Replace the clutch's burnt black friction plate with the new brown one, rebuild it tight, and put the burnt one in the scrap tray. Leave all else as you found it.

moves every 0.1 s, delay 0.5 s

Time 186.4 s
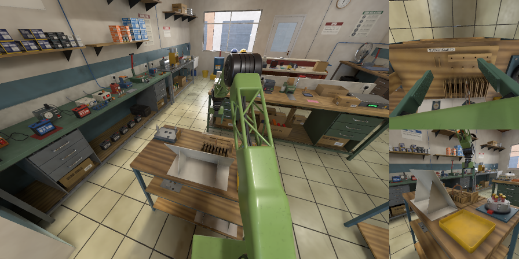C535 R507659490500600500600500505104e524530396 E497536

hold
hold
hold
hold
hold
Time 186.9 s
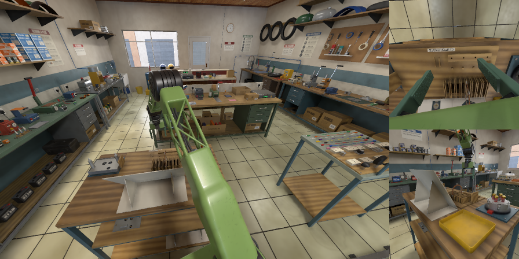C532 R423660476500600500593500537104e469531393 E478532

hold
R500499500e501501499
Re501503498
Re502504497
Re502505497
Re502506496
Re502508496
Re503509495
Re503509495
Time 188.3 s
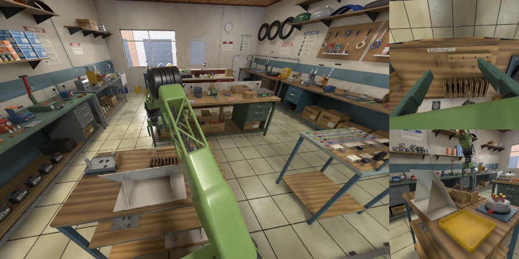C531 R422650476500600500593500538104e470527390 E478532

Re503513494
Re503513494
Re503513494
Re503514495
Re503514495
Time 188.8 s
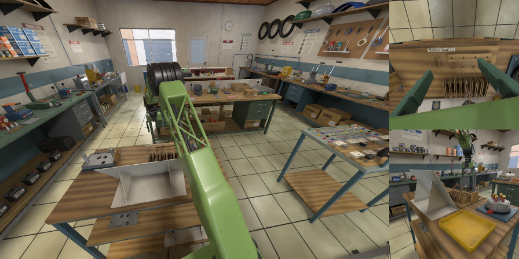C532 R422639476500600500593500538104e472522387 E478532

Re503514495
Re503514495
Re503515495
Re503516495
Re503516495
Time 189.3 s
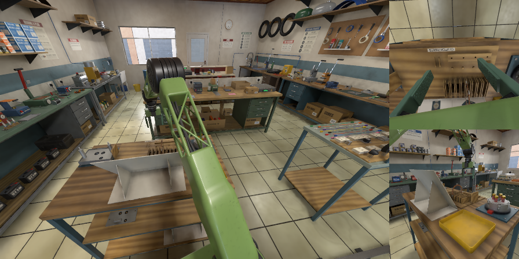C531 R422628476500600500593500538104e474519384 E478532

R500501500e502514496
Re502511497
Re501509498
Re501508498
hold
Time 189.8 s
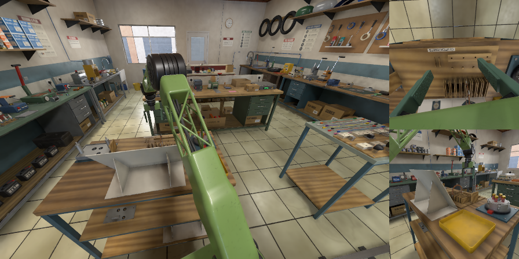C531 R422617476500600500593500538104e476515381 E478532

Re500504499
hold
hold
hold
hold
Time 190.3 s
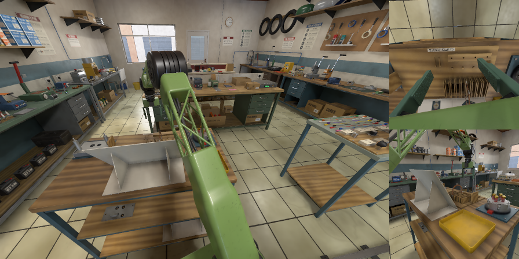C531 R422611476500600500593500538104e476514380 E478532

hold
R510501499500509500460
R521500498500520500460
R532499497500528500460
R536500497500534500460
R539500497500536500460
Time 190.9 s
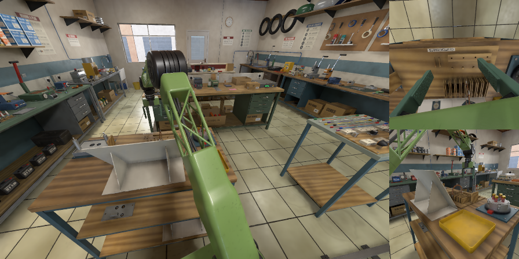C531 R422610476500600500593500538104e476514380 E478532

R539500496500536500464
R540500496500536500500
R540500496500536500500
R539500497500537500500
R539500497500537500500
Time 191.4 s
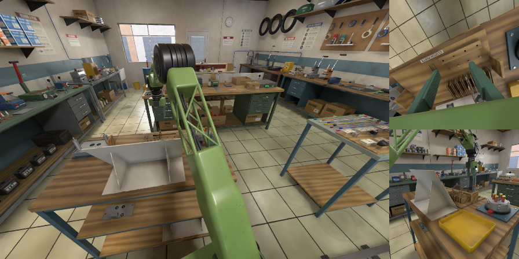C531 R438610475500600500599500485050e486507377 E478532

R539500496499536500500
R539501497499536500500
R539500497500536499500
R540501496500536499500
R539502496500536500500
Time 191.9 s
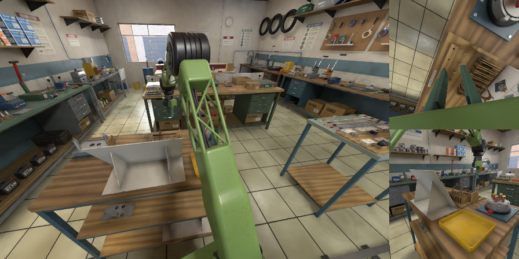C531 R460610473500600500567501426028e498501374 E478532

R539502496500537500500
R539504497500537500500
R539506497500536500500
R539508497500536500500
R537509496500536499500
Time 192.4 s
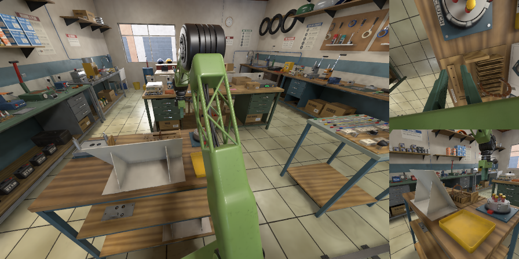C531 R481611471500600500505500400028e509496371 E478532

R535512496499535499500
R532515498500533500500
R526519498500530500500
R519520498500527500500
R511518499500520500500
